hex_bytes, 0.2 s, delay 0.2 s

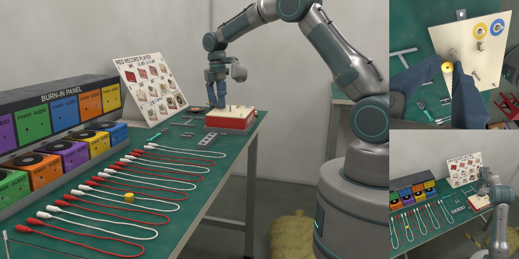R 102 302 1348, 9 99 -10, 66 -13 -74, 28. Base. Camera 382, 0 29 96, 100 1 0

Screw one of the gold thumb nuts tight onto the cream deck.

800800800800800800AF0800800800
